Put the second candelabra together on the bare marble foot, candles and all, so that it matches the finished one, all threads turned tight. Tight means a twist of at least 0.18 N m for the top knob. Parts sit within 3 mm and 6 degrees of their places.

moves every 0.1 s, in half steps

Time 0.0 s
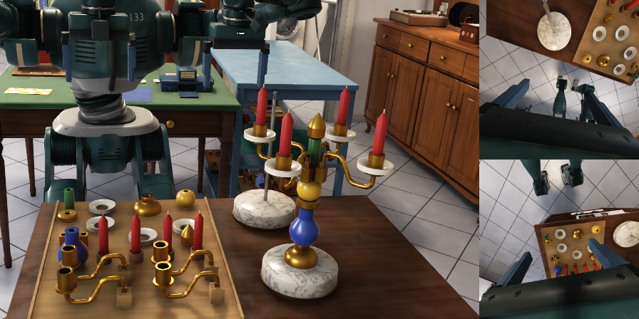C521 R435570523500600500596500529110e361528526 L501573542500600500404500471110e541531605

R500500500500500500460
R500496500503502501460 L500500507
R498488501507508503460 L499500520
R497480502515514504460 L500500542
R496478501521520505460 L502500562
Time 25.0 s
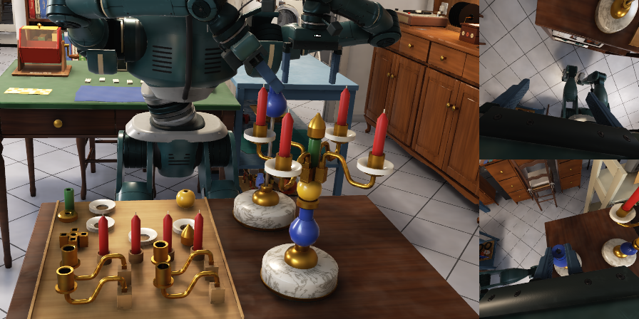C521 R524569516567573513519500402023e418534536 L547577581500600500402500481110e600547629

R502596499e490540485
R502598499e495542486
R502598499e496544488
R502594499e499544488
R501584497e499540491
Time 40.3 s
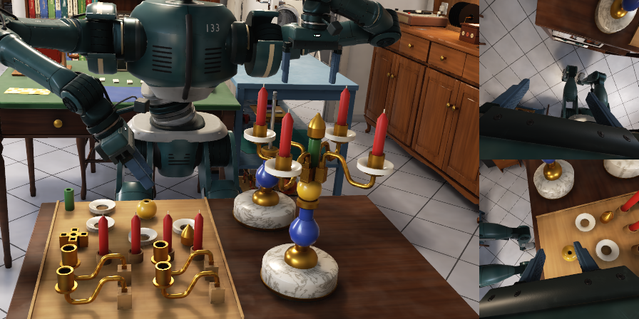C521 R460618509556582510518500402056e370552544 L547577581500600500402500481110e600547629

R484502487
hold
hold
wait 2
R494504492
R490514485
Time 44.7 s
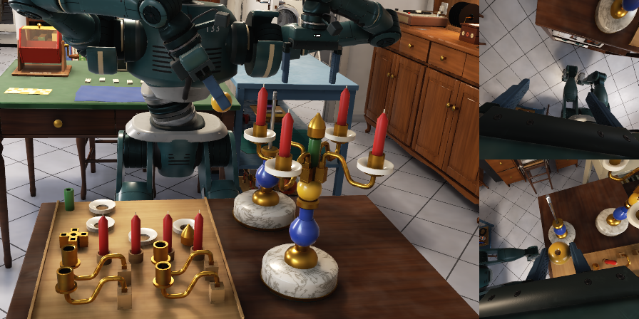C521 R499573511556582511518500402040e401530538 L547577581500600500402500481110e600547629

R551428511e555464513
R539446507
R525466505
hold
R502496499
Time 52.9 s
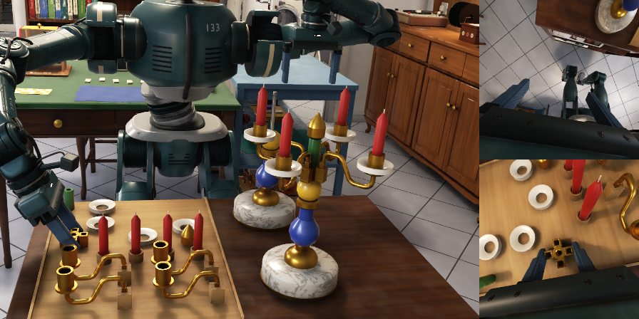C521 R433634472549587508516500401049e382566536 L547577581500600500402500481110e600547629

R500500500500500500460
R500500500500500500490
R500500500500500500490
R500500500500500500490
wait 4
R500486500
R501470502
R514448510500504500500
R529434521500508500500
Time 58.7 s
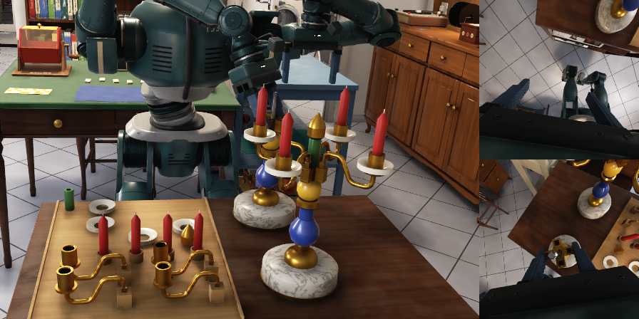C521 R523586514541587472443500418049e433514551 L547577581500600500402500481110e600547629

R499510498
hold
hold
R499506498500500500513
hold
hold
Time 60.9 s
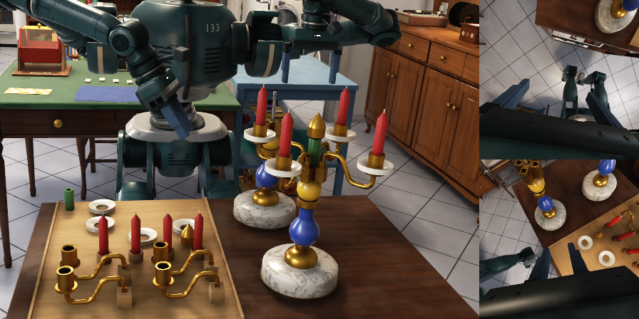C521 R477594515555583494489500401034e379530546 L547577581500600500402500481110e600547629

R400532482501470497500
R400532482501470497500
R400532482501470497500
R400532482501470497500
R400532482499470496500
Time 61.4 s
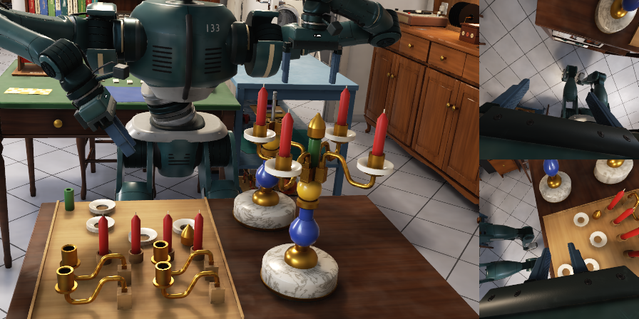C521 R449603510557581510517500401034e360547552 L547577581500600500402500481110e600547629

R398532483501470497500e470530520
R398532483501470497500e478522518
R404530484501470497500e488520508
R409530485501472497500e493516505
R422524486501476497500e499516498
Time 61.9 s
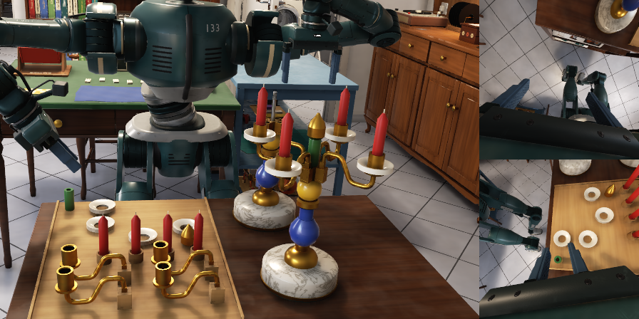C521 R422611506555579526543500410034e355554556 L547577581500600500402500481110e600547629

R444516490500484500500e501514497
R467510494501490502500e504506495
R484506499e504500495
R496502501500498500500
R500500500
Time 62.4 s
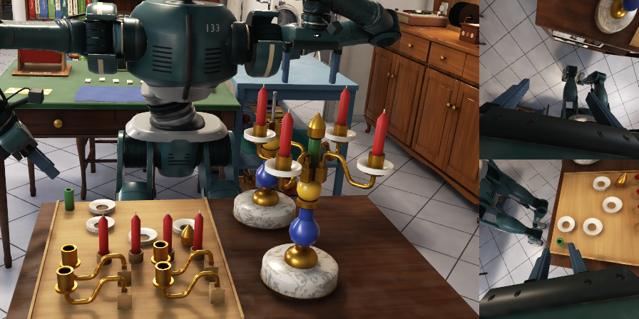C521 R414614505553579531551500414034e355556555 L547577581500600500402500481110e600547629

hold
hold
R506508501
R511518505
R517536510
R522548514
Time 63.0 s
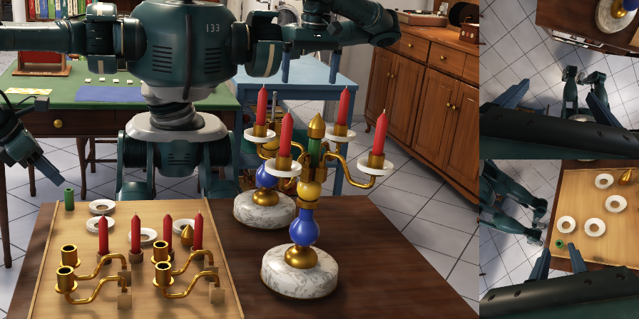C521 R416619506553579531551500414034e355557555 L547577581500600500402500481110e600547629

R525552515
R524546513
R517534510
R510522508
R505510504
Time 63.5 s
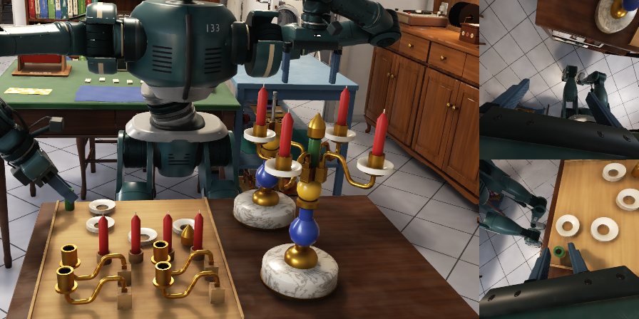C521 R421629509553579531551500414034e356561554 L547577581500600500402500481110e600547629

hold
hold
R499500498500500500466
hold
hold
hold
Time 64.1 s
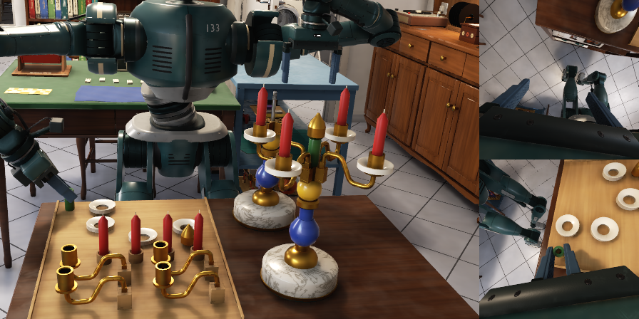C521 R421629509553579531551500414019e356561553 L547577581500600500402500481110e600547629

hold
hold
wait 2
R501488502
R503472501
R514450500500502500500e499474503
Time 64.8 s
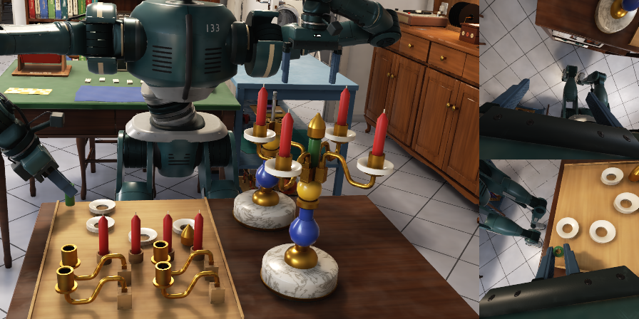C521 R422625509553579531550500414018e356560554 L547577581500600500402500481110e600547629

R532436500
R557432502500502500500
R576434504500504500500
R584436503500504500500
R584438503500504500500
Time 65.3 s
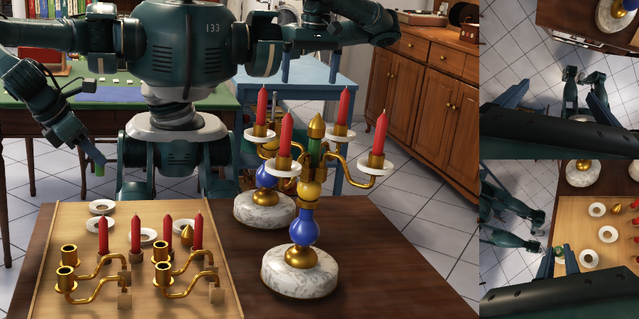C521 R440607509554579529548500412018e361553550 L547577581500600500402500481110e600547629

R584438503500506500500
R584438503e545466474
R584436503502504499500e549460476
R587436503502506499500
R586438501499506498500
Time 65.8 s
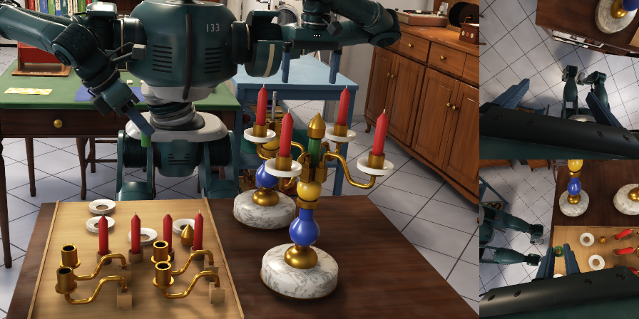C521 R463590510555579527543501410018e373543543 L547577581500600500402500481110e600547629

R584440503499504498500
R584438503500504500500
R584438503500506500500e567462488
R584436503500506500500e570460493
R584438503500506500500e573466493
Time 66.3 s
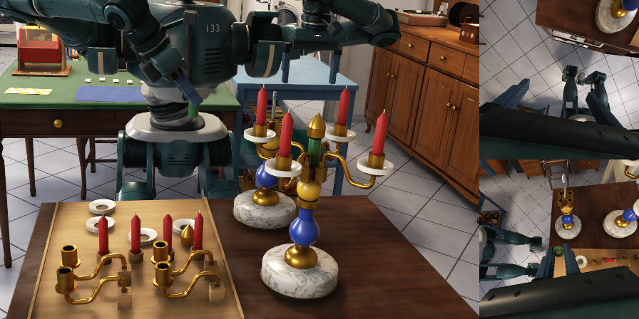C521 R486573510556579524539501408018e391534539 L547577581500600500402500481110e600548629

R586438501e575470497
R584440503499504498500e578472500
R577444503499506498500
R569450501
R550464502
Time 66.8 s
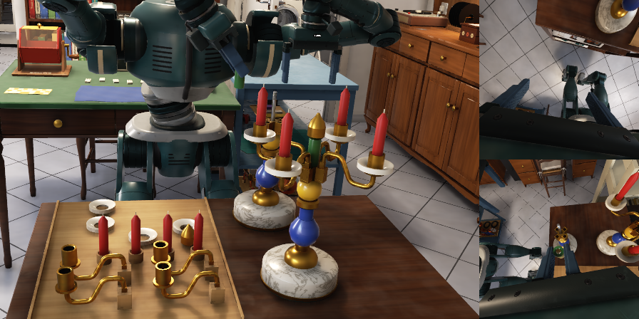C521 R507558510557579522536500407018e412527539 L547577581500600500402500481110e600547629

R530478501502502499500
R513490501
hold
R500500500
hold
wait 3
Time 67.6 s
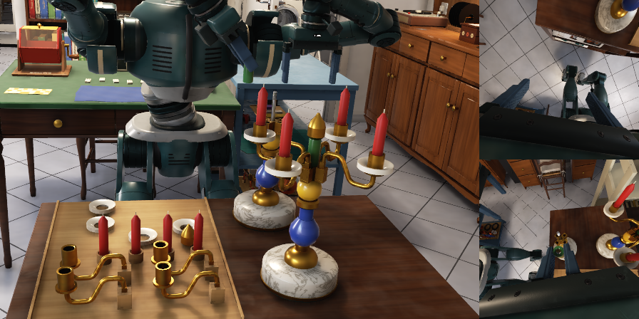C521 R509556510558579522535500406018e416526540 L547577581500600500402500481110e600547629

R515500504
R532500512
R554502521
R566504525499500498500
R552512520
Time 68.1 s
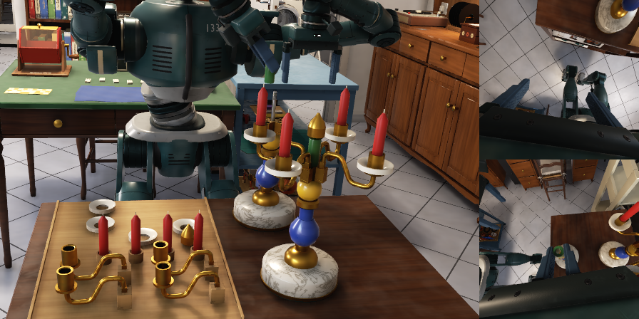C521 R521557515558579522535500406018e425527541 L547577581500600500402500481110e600547629

R527520511
R509522503
R503522501502500499500
R499524498
R499530498e493504497
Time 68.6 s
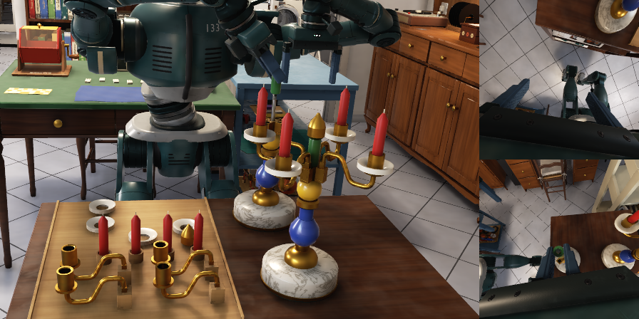C521 R523563516559578522535500406018e426529540 L547577581500600500402500481110e600547629

R500548500
R500554500
R502548499
R502534499
R501524497
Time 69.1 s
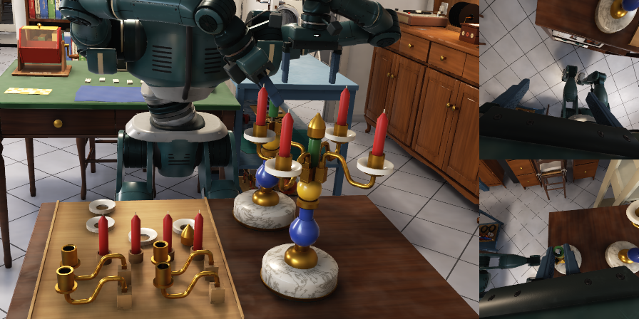C521 R523574516558578522535500406018e424533538 L547577581500600500402500481110e600547629

R501520497
hold
hold
hold
R501502497500502500513
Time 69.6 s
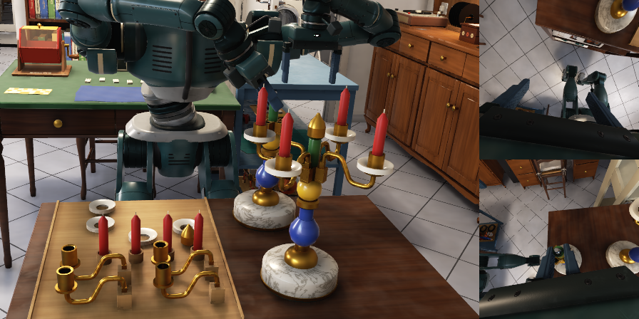C521 R523576516559578522535500406019e424534537 L547577582500600500402500481110e600547629

hold
hold
hold
R501500502
hold
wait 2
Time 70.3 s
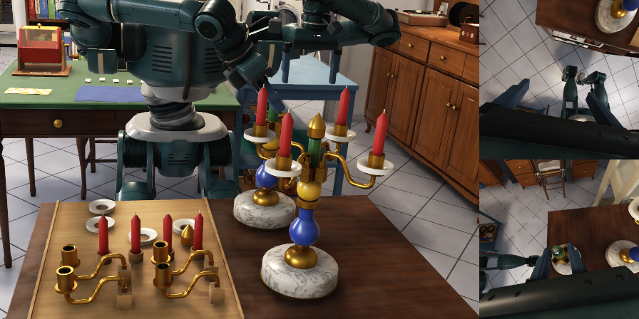C521 R523577516559578522534500406031e424534537 L547577581500600500402500481110e600547629

R488494496500500500512
R472488490
R447482483498498501500
R424482477496496505500
R403494479495490513500
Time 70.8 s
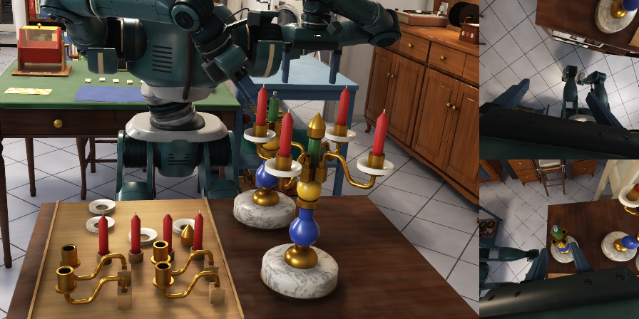C521 R510573512556580521536499407043e415532537 L547577581500600500402500481110e600547629

R390510486494486519500e441484506
R386522489490484521500e439484510
R384524490489482522500e440488512
R384526490487482524500
R383526489487482524500
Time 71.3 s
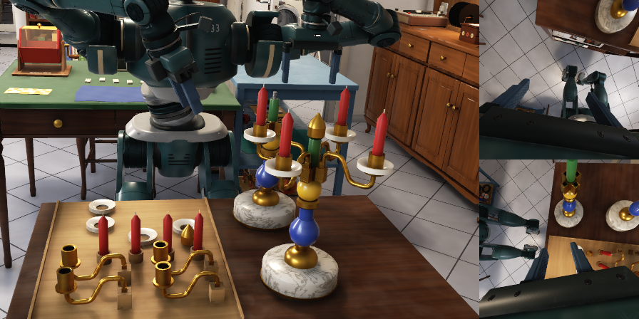C521 R479579509536591520550499414043e398529540 L547577581500600500402500481110e600548629

R384526487487482524500
R387524488486482522500e446492520
R384524487486482522500e444492524
R384522487485482520500e442496525
R386522486485482520500
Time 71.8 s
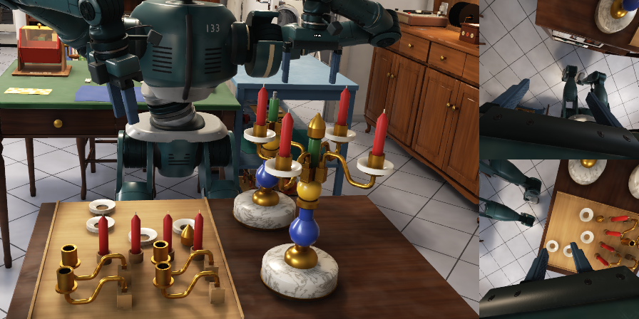C521 R447585506515598512564499423043e382528545 L547577581500600500402500481110e600547629

R389522487485484520500
R399520487484484519500
R410516489486486515500
R434512492490490510500
R459508494493494507500e481500515
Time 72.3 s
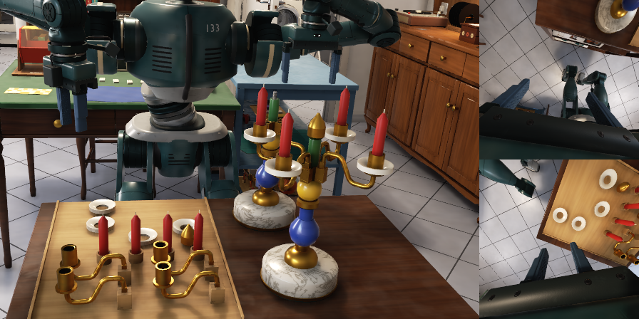C521 R424590504501600501573499432043e368531553 L547577581500600500402500481110e600547629

R483504497
hold
hold
B500500501
R500500500 B503500509
B508499523
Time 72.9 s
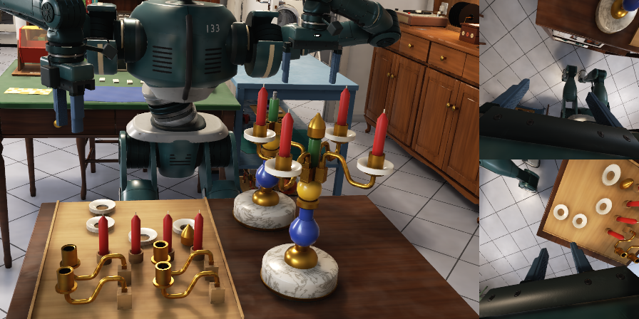C521 R424590503500600500574500433043e368531552 L547577582500600500402500480110e600548630

B514499539
B518500553
B521501562
B523501567
B523500569
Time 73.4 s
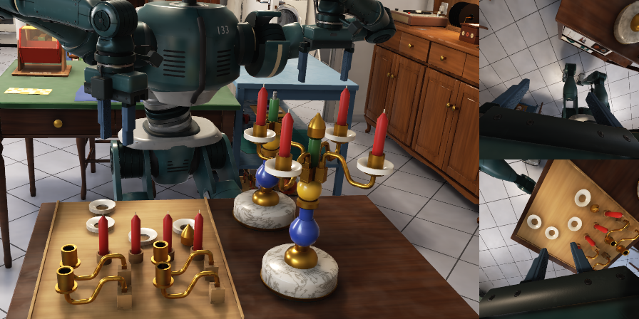C521 R453590488500600500586500449043e388531525 L558577590500600500408500461110e600548647

B522500565
B519500556
B515500545
B510500531
B505500514
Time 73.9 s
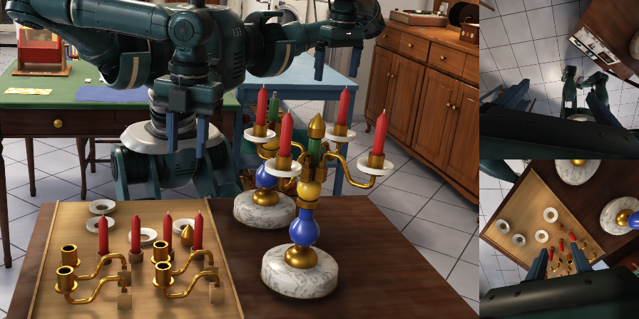C521 R483590479500600500594500467043e412531503 L567577599500600500417500444110e597548664

hold
hold
hold
hold
hold
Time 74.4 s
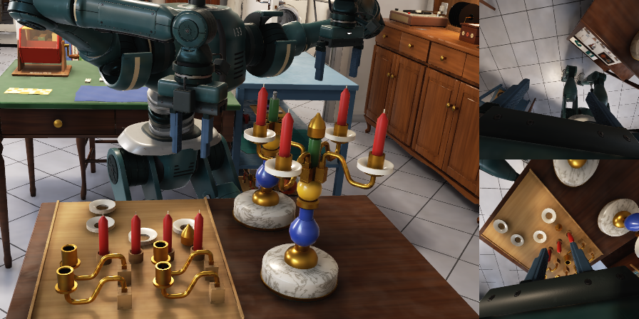C521 R484590479500600500594500467043e413531502 L567577599500600500417500443110e597548664

R500510500
R500526500
R497550499
R496568498
R496576498500502500500
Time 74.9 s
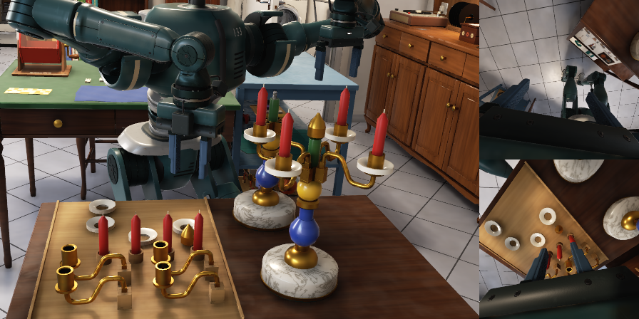C521 R484602478500600500594500467043e413534501 L567577599500600500418500443110e597548664

R497574499e500538486
R497556499e495534489
R499534498
R500514500
hold
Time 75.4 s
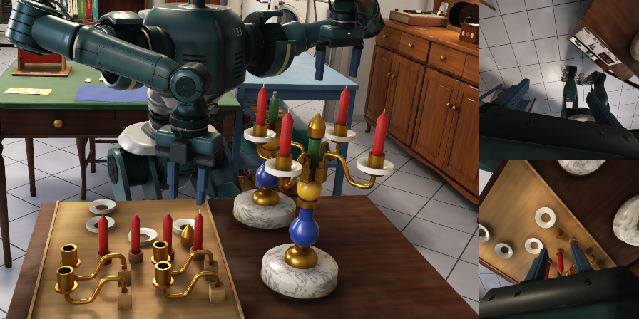C521 R483613478500600500594500466043e413541498 L567577599500600500418500443110e597547664

hold
hold
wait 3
R503512501
R503528501
R504554502
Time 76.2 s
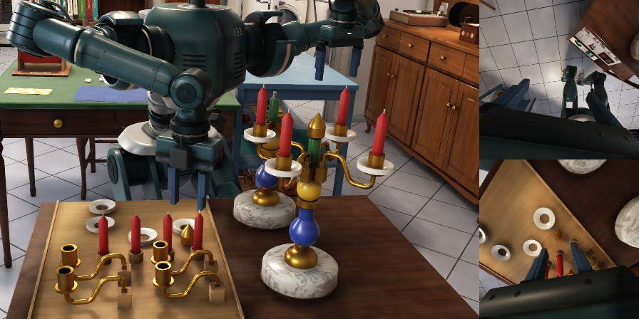C521 R483617478500600500594500466043e413542498 L567577599500600500418500443110e597548664

R503574505
R503578505
R502566503
R501548502
R501530502e499524496
